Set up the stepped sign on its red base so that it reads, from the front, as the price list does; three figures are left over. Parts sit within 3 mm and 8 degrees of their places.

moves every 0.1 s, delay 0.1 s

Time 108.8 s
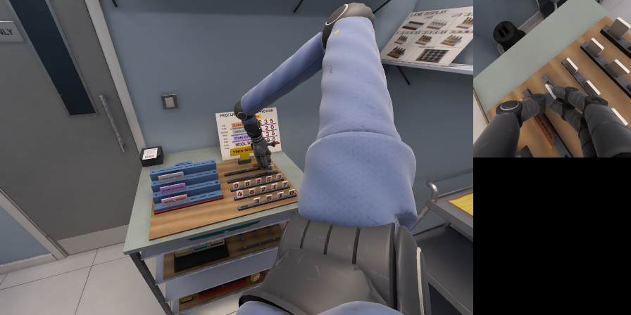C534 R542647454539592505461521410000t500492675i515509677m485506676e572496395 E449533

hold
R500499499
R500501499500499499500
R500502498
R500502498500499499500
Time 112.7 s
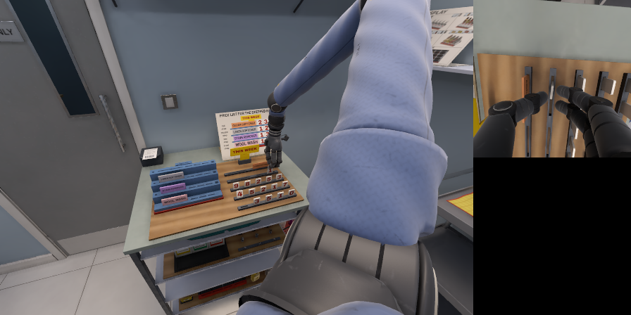C534 R546643453500600502530502405014t500481676i515517678m485517678e584478379 E449533

hold
hold
R500500499
R500505499500503500500
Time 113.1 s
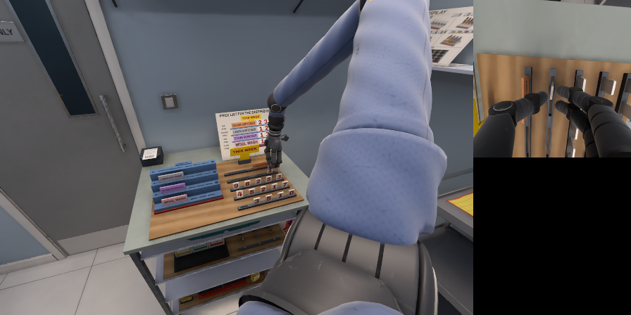C534 R546643453500600502530501405014t500481676i515517678m485517678e583478379 E449533

R500511500500505501500
R500512500500504501500
R500510499
R499506498t500503499i500498499m500498499
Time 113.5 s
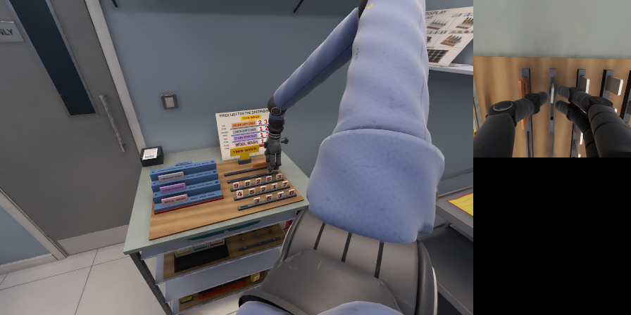C534 R546648454500600501525501403014t500481676i515517678m485517678e585482381 E449533

R499503498t500502500i500499500m500499500
Rt500504499i500497499m500497499
Rt500507497i500495498m500494498
Rt500502501i500498501m500498501
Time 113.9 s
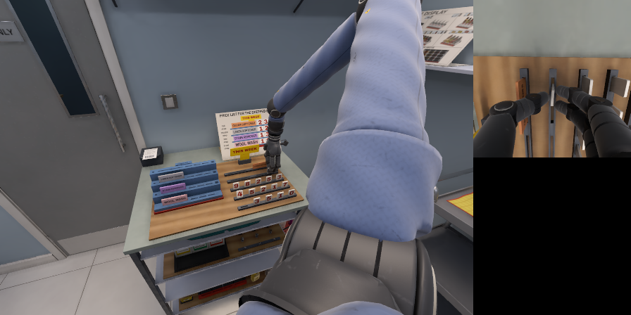C534 R546650454500600501525501403010t500483676i515516678m485516678e585484383 E449533

Rt500502501i500498501m500497501
Rt500496502i500498501m500498501
Ri500496500m500495500
Ri500495500m500495500
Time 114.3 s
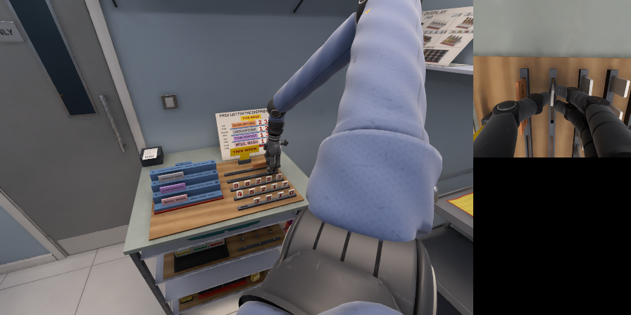C534 R546650454500600501525501403004t500486676i515513678m485512678e585484383 E449533

Rm500495500
Rt500503499i500500499m500499499
Rt500508497i500498498m500497498
Rt500512495i500495497m500494496
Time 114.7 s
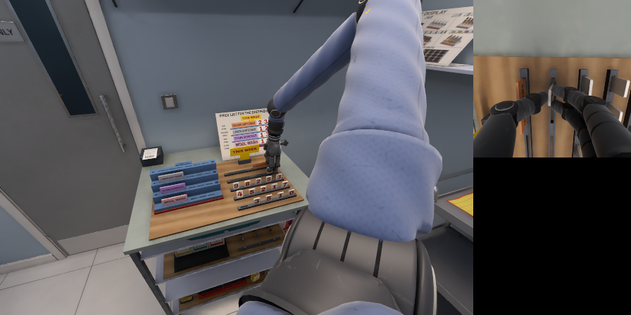C534 R546650454500600501525501403004t500482677i515509678m485509678e585484383 E449533

Rt500511495i500493497m500492496
Rt500510496i500492497m500491496
Rt500509497
hold
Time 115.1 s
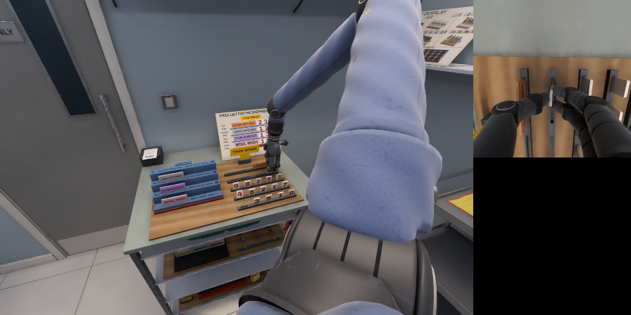C534 R546650454500600501525501403001t500486675i515509677m485509677e585484383 E449533

hold
R500490499
R500481498
R495470494
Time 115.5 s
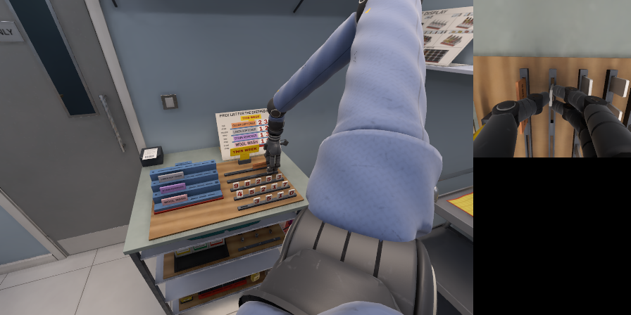C534 R546649454500600501525501403000t500486676i515509677m485509677e585483382 E449533

R488464489
R473470481502500500500e492482490
R459482472503499501500e491488495
R450490467503499501500e490493499
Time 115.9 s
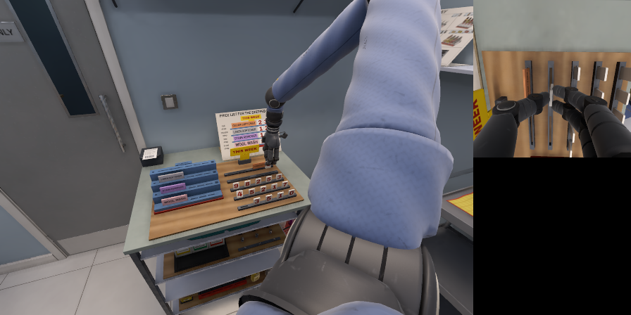C534 R540636450499600503525503403000t500486676i515509677m485509677e584474376 E449533

R447492465503499501500e489496501
R446493464503499501500e487497503
R446492463503499502500e484497505
R446492463503500502500e481496506
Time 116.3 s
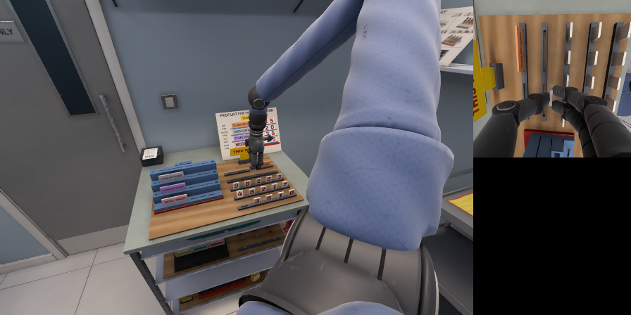C534 R517633435499600509527509404000t500486676i515509677m485509677e578469375 E449533

R446492463504500502500e481500508
R446493463503499502500e489512514
R446493464503499502500e484510515
R447494465503499502500e475508515
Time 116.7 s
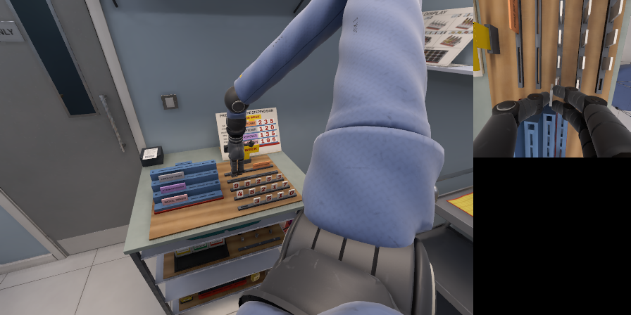C534 R494630420497599514527515405000t500486676i515509677m485509677e570469378 E449533

R446493464503499502500e472510517
R446492463503499502500e474516520
R447493464504499502500e472521522
R453498469503499501500e467520520
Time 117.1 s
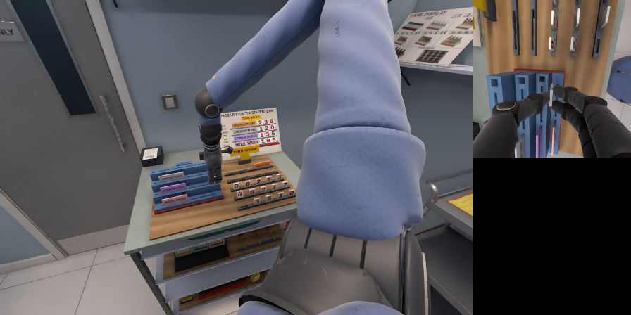C534 R471628405495598519528520406000t500486676i515509677m485509677e557471384 E449533

R460505477502499501500e467520519
R472519489e475529523
R484531500501500502500e482532523
R494530505
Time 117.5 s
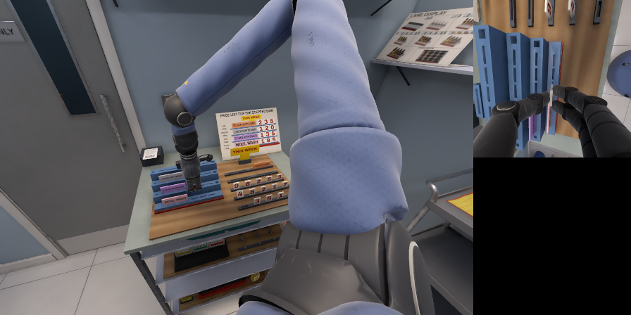C534 R453631396494597523529524407000t500486676i515509677m485509677e542479393 E449533

R499520505
R501509501
R501502499
hold
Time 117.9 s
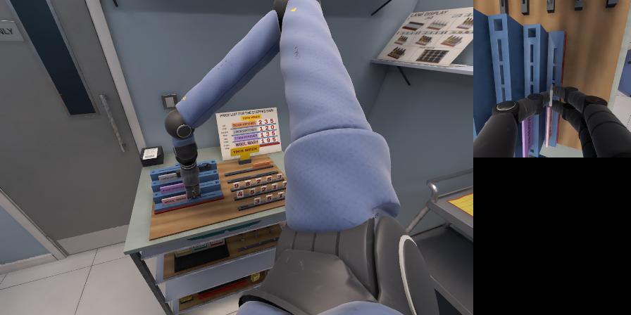C534 R451641398493597523528525407000t500486676i515509677m485509677e537486396 E449533

R500499499
hold
hold
hold
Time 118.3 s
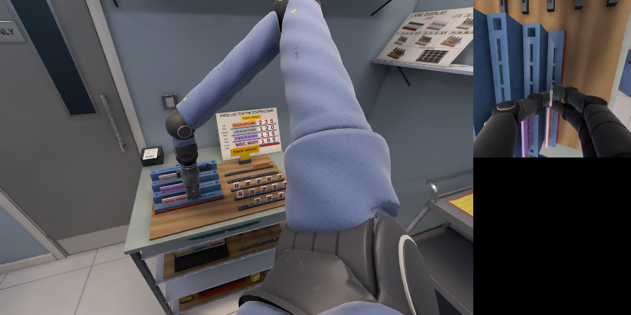C534 R451641398492597524528525407000t500486676i515509677m485509677e537486397 E449533

R500499499
R500500499499499499500
R499501499497499499500
R499502500496500499500
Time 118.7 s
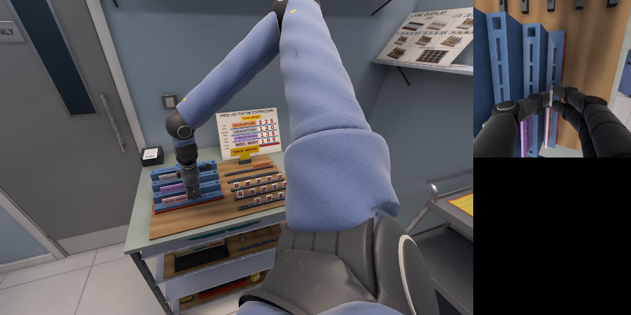C534 R451642398493597522529523407000t500486676i515509677m485509677e537486397 E449533

R500503501497500499500i500491496m500492497
R500503500498499499500
R500503498
R500503498
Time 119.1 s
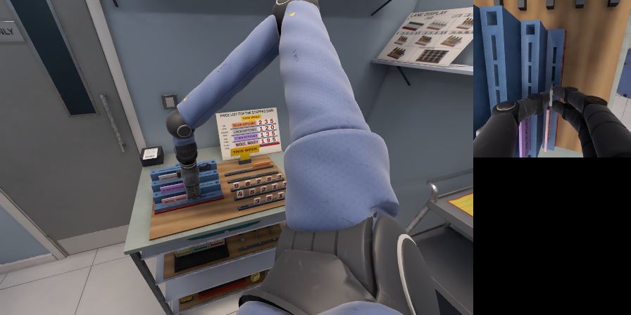C534 R451644399494598518530519407000t500486676i515509677m485509678e537488398 E449533

R500502499501501500500
R500501499
R500501499501500500500
hold
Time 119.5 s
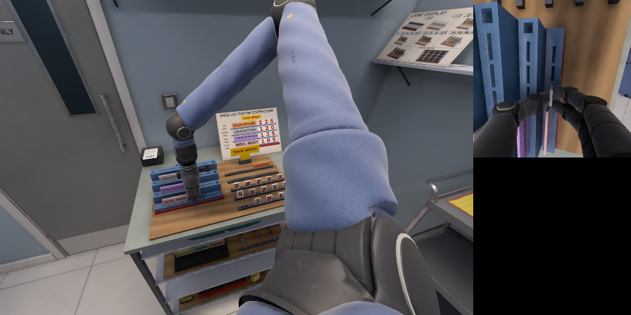C534 R451645399494598519530520406000t500486676i515509677m485509678e536489398 E449533

hold
hold
R500498498t500504498i500496498m500496498
R501499497t500501500i500499500m500499500
Rt500498500i500502500m500502500
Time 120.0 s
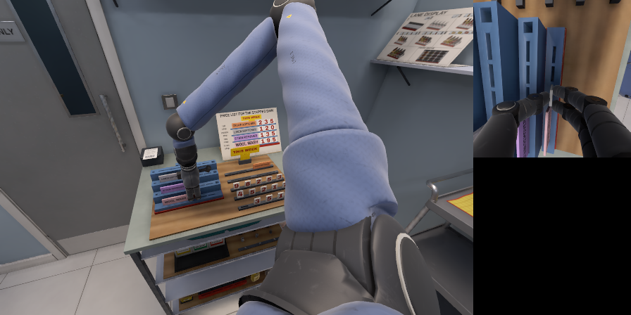C534 R451645399494598519530520407000t500486676i515509677m485509678e536489398 E449533

Rt500497500i500503500m500503500
Rt500497500i500503500m500503500
Ri500502500
Rt500499500i500504500m500504500
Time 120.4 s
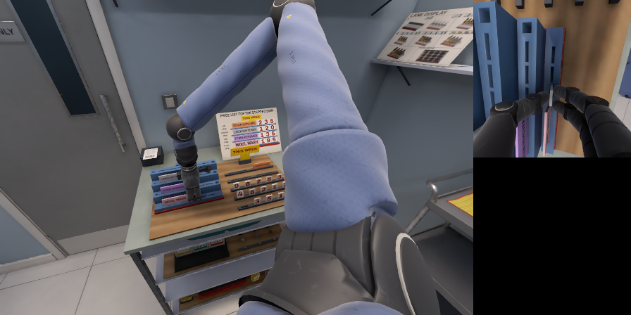C534 R451646398494598519530520407006t500483676i515512677m485512678e536489398 E449533

R500497498501500500500m500504500
R500494498505500502500
R500491498510500503500
R500491499511500503500i500501500
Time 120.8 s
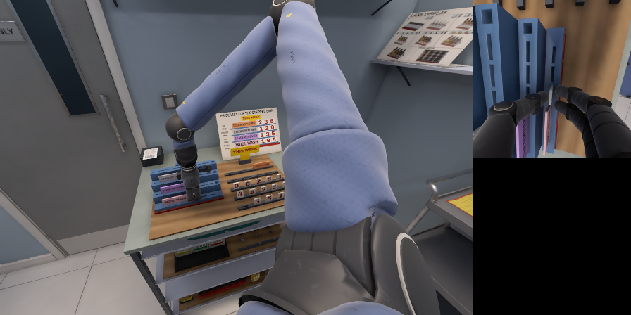C534 R451645398493597522530523407011t500482676i515515677m485515678e536488398 E449533

R498493501510500503500e500507504
R498496504e509517509
R499499505500500500500i500501500e513517509
R499499504e509511506
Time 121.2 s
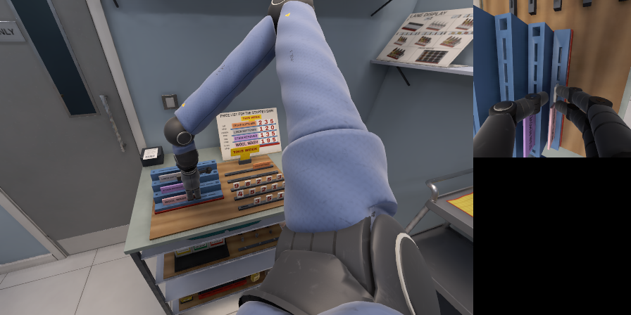C534 R451642400489593534528536411012t500482676i515516677m485516678e535489399 E449533

hold
R500492496
R504486494499500499500t500499500i500501500m500501500
R514482498498500499500
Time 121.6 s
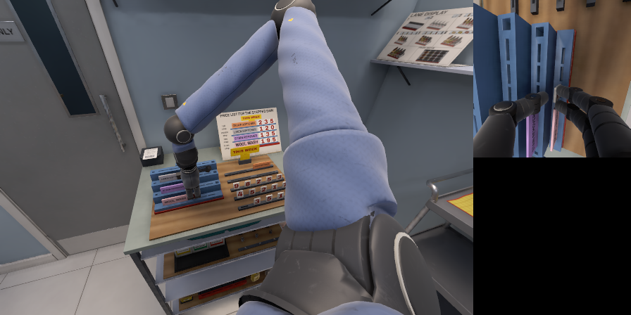C534 R450641401490594533529535411012t500482676i515517677m485516678e537490399 E449533

R525482504496500499500
R538489513493500498500m500501500
R548496522491500497500
R552500526490500496500
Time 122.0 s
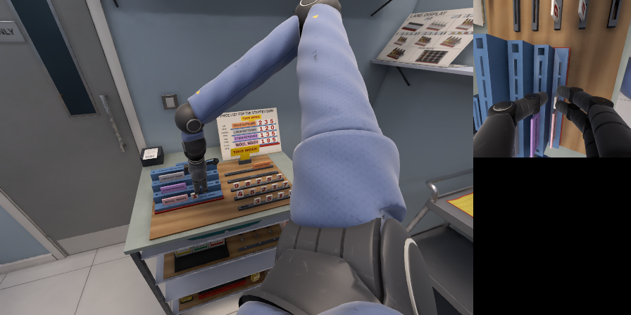C534 R461635403492596527529528409014t500481676i515517677m485517678e555491398 E449533

R553501526490501496500e565534495
R552501526490501496500
R551502525490501496500
R544507521492500496500
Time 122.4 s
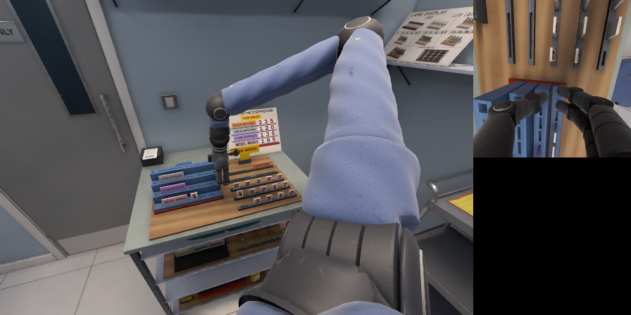C534 R483636414496599512530512405014t500481676i515517677m485518678e584505395 E449533

R533513516494500496500
R519515509
R508514503
R502508500
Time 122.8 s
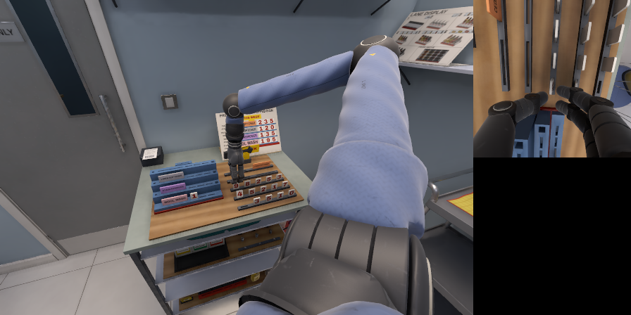C534 R497641421499600501530502405014t500481676i515517677m485518678e594513393 E449533

R501502499
R501499499500500500500
R500499499
hold
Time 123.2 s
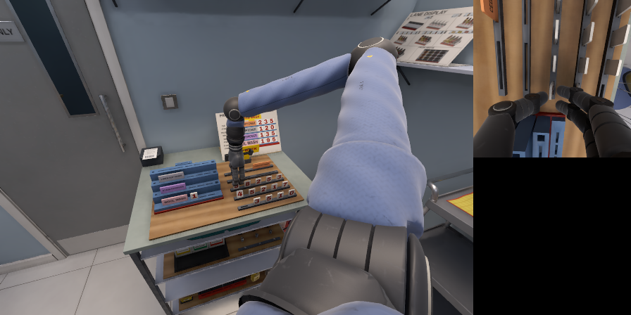C534 R498644422500600502530502405014t500481676i515517677m485518678e594514394 E449533

hold
hold
R500503501496500499500
R501507504492501498500
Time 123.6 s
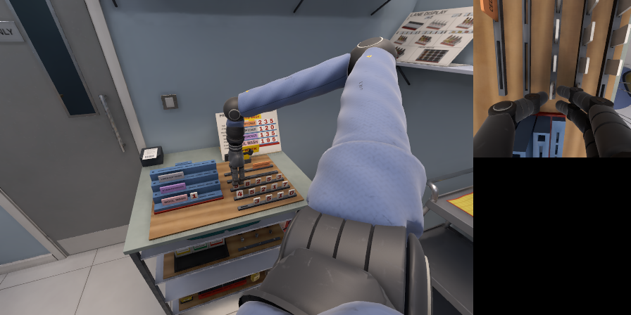C534 R498644422500600502530501405014t500481676i515517677m485518678e594514394 E449533

R500509503494501498500
R501509500t500502500i500498500m500498500
R501506498t500502499i500499500m500498499
R501503497t500502500i500498500m500498500
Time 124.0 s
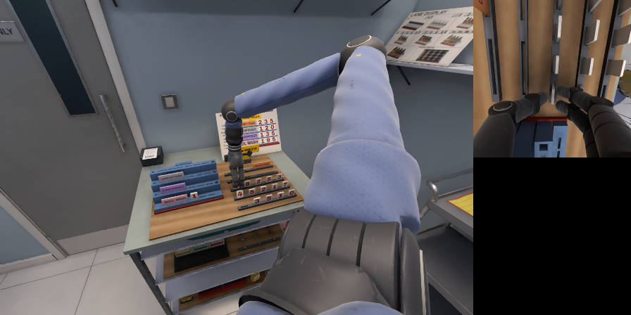C534 R499649423503600494529493405014t500481676i515517677m485517678e589513396 E449533

Rt500503499m500498499
Rt500500501i500499501m500500501
Rt500502500i500499500m500498500
Rt500501501i500498501
Rt500504500i500495500m500495500
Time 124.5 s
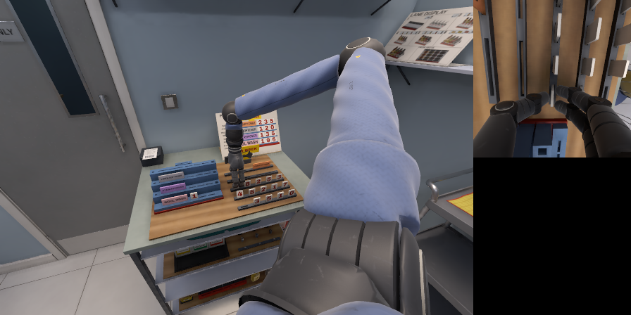C534 R498650423502600494529493405009t500484676i515515678m485516678e588514396 E449533

hold
Rt500504500i500494500m500496500
Rt500499500i500499500m500499500
Rt500504498i500497498m500497498
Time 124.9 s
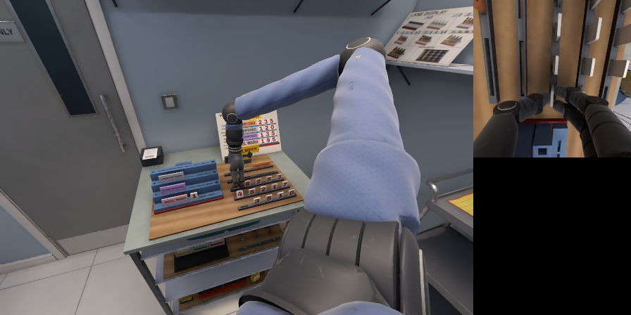C534 R498650423502600494529493405003t500486677i515512678m485512678e589514396 E449533

Rt500509496i500494497m500494497
Rt500512495i500492496m500492497
hold
Ri500492497m500492497
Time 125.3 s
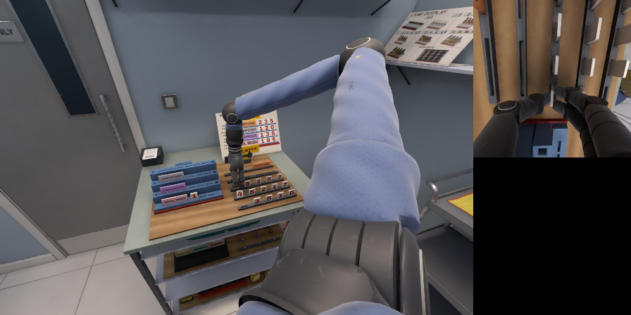C534 R498650423502600494529493405001t500488676i515511678m485511677e588514396 E449533

hold
hold
R500491499
R499482499
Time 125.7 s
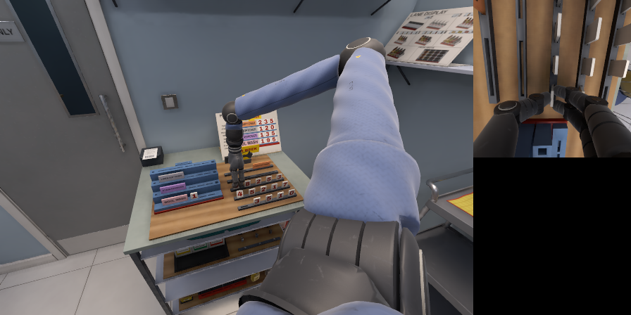C534 R498650423502600494529493405000t500488676i515511678m485511678e589514396 E449533

R495471496501500500500
R489464491502500500500
R475470481505500501500
R462480472507500502500
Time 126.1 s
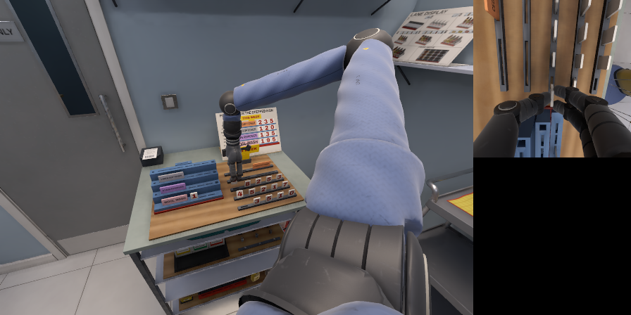C534 R495637420501600497529496404000t500488676i515511678m485511678e589509394 E449533

R454488466509500502500
R451491464509499503500
R452494464509499504500
R456497469509500504500
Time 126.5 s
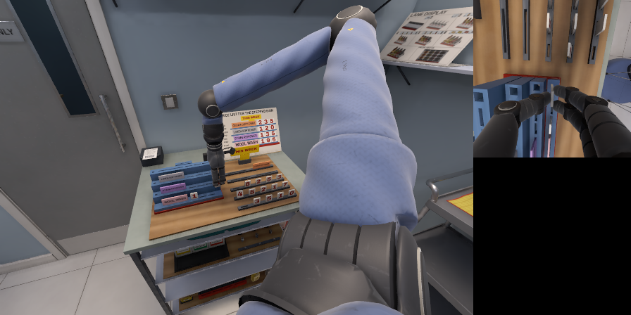C534 R475633407498599510530510405000t500488676i515511678m485511678e575498395 E449533

R465507480506500503500
R475517492504500502500
R487520502502500502500
R495516505e498516509
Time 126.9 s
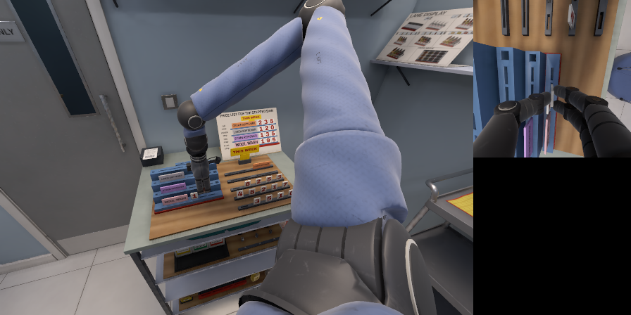C534 R461638401496598519529519406000t500488676i515511678m485511678e554491398 E449533

R500509503
hold
R499499498
hold
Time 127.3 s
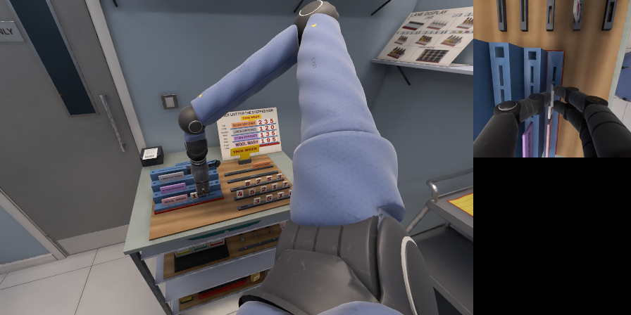C534 R460641402495598519529520406000t500488676i515511678m485511678e552495399 E449533

R500499499
hold
hold
hold
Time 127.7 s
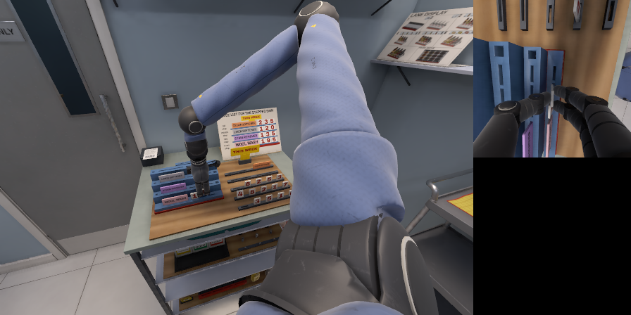C534 R461642402495598519529520406000t500488676i515511678m485511678e553495400 E449533

hold
R500500499498500500500
R500502500495500499500
R500503500
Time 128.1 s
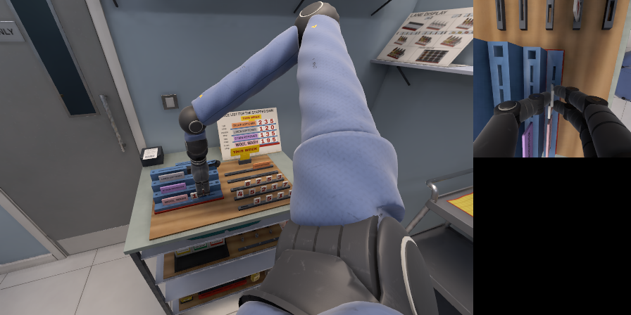C534 R461642402495598517529517406000t500488676i515511678m485511678e553495400 E449533

R500503499498500500500
R500503499
R500503499
R500502498
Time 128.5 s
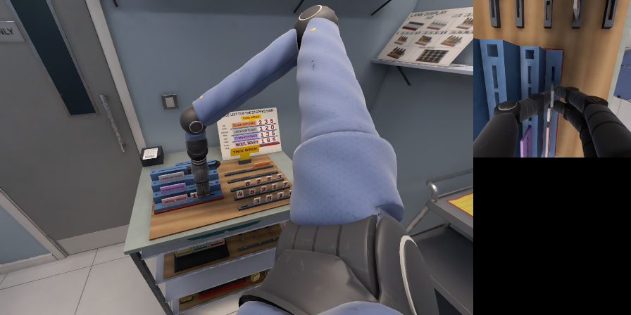C534 R460644402495599514529514405000t500488676i515511678m485511678e553497401 E449533

R500501498501500500500
R501500499
hold
hold
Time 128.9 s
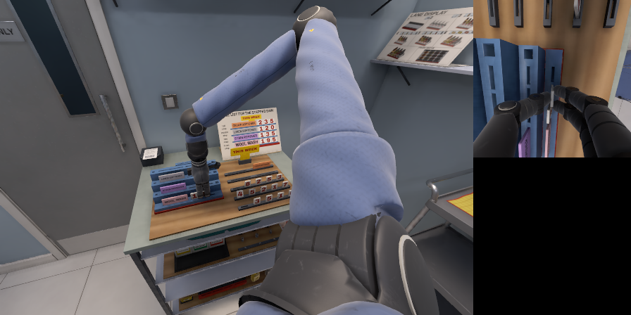C534 R461645402495599514529515406000t500488676i515511678m485511678e552497401 E449533

hold
R500499498t500505498i500496498m500496498
R500499497t500499500i500499500m500499500
Rt500498500i500502500m500502500
Rt500497500i500503500m500503500
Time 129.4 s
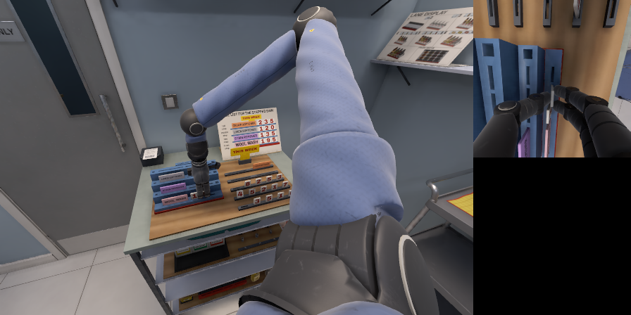C534 R461645402495599514529515406001t500488676i515511678m485511678e552497401 E449533

Rt500497500i500504500m500504500
hold
hold
R500497499501500500500
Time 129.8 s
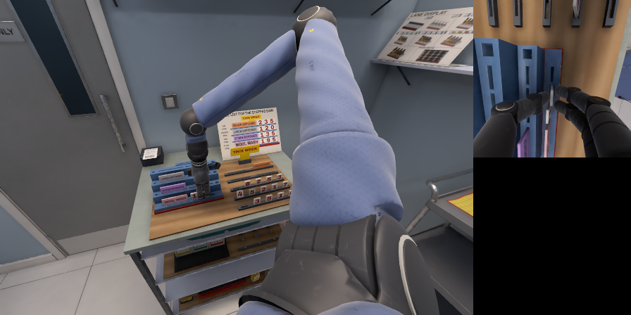C534 R461645402495599514529515406008t500484676i515515678m485515678e552497401 E449533

R500494498505500501500i500501500
R500492498510500503500
R500492498511499504500t500499500
R500494500510500503500m500501500
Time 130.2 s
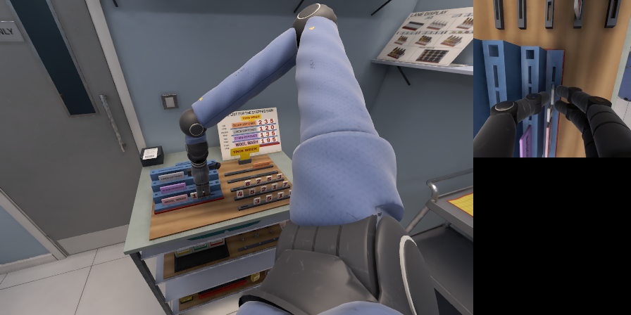C534 R461644402493597521529522407010t500484676i515516678m485516678e552496400 E449533

R499496502508500502500t500499500
R498498503505500501500
R499499502
R500497500
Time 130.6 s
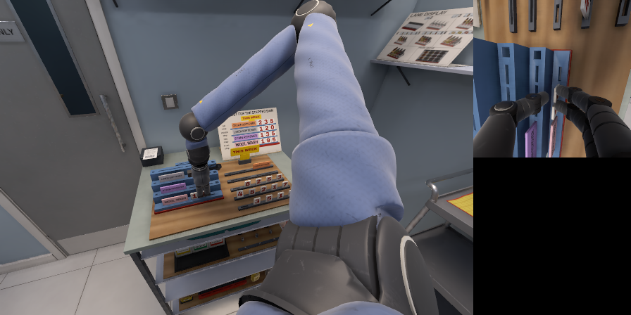C534 R460642404490594532528534410011t500483676i515516678m485516678e550494400 E449533

R502491497
R505485494t500498500i500501500m500501500
R517482495498500499500
R530482498496500499500
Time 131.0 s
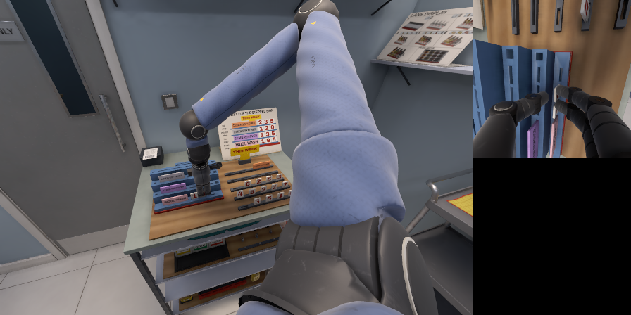C534 R461639403490594532528534410012t500482676i515516678m485517678e553493399 E449533

R540489502494500498500i500501500
R546497506493500497500e566531494
R543500507493500497500
R537500506494501497500
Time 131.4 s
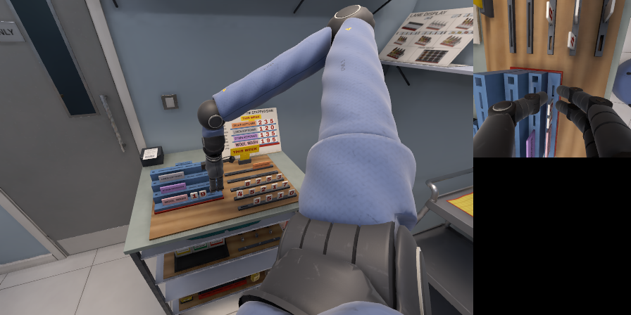C534 R477635405492597525529526408014t500481676i515517678m485517678e577500395 E449533

R531499504495501497500
R530500504495500497500
R530500505495500498500
R529500505496500498500e530521490
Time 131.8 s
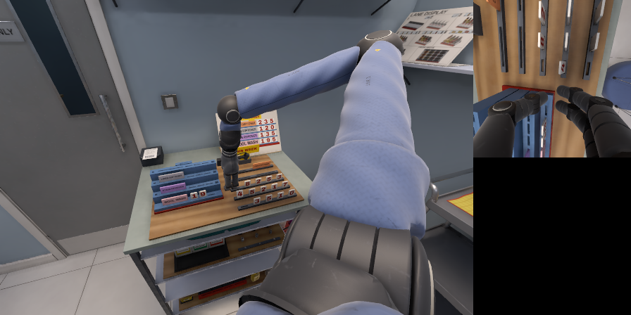C534 R492635407494599516529517406014t500481676i515518678m485517678e597512391 E449533

R528500504496500497500e519497488
R527499504496500497500e511478485
R527498503496501497500e506471484
R531503504496501498500e509476483
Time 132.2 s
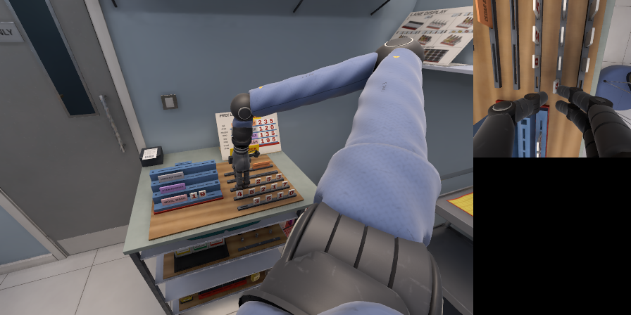C534 R503636409497600509530510405014t500481676i515518678m485517678e606513386 E449533

R535510506495500498500
R528514505496500499500
R514515502498500499500
R503511499
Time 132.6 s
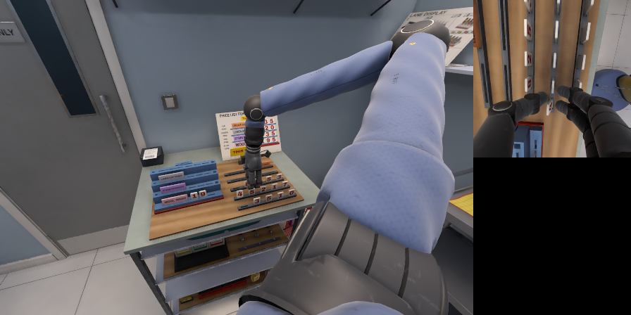C534 R517640411499600502530503405014t500481676i515518678m485517678e610506380 E449533

R499505499
hold
R500498498
hold
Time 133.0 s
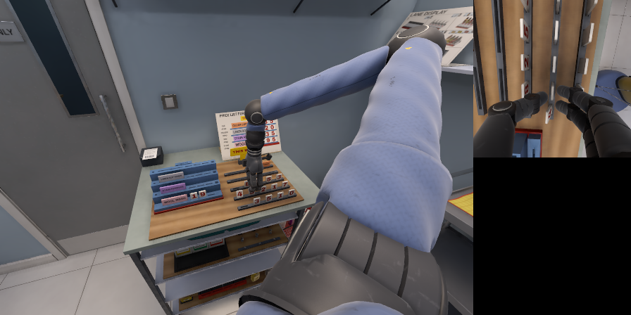C534 R517644411500600502530502405014t500481676i515518678m485517678e610508381 E449533

hold
hold
hold
R499499499
hold
